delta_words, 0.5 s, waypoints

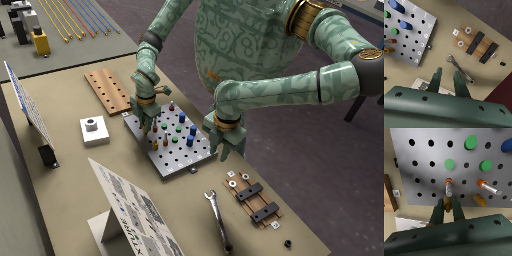R -95 751 768, -1 100 -1, 74 0 -67, 19. L 141 632 557, 1 100 0, 74 -1 -67, 28. Base. Camera 1681, 7 69 72, 99 -10 0

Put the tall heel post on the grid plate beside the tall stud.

R down 10 away 1 tipaway 0 close 10 L right 0 B500500500
